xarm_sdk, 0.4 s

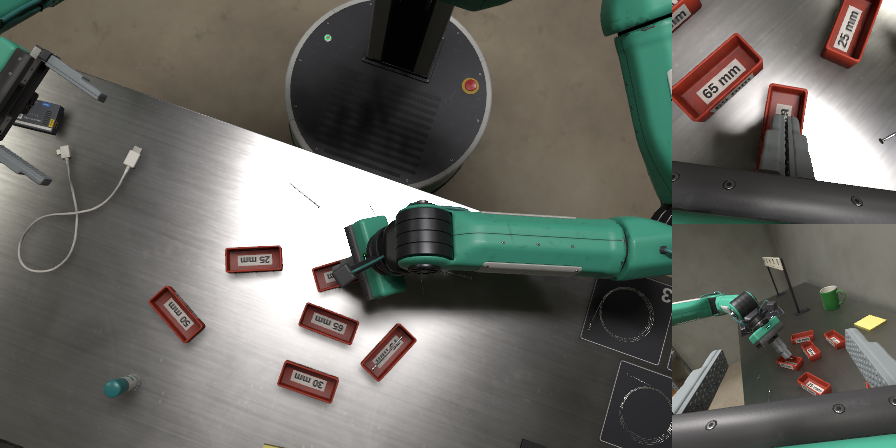R 542 -310 286, 25 97 -7, 95 -26 -16, 110. L 566 53 46, 29 -41 -87, -81 -58 1, 1. Camera 640 61 968, -15 -5 -99, -34 94 1
right.set_servo_cartesian([542.1, -309.8, 285.7, -113.0, -79.8, 8.3])
right.set_gripper_position(850)
left.set_servo_cartesian([565.6, 52.8, 46.0, 179.6, -29.8, -54.1])
left.set_gripper_position(8)

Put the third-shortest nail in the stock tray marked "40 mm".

right.set_servo_cartesian([541.7, -309.3, 285.9, -113.3, -79.9, 8.5])
left.set_servo_cartesian([565.5, 52.8, 23.8, 179.7, -29.9, -54.1])
left.set_gripper_position(0)
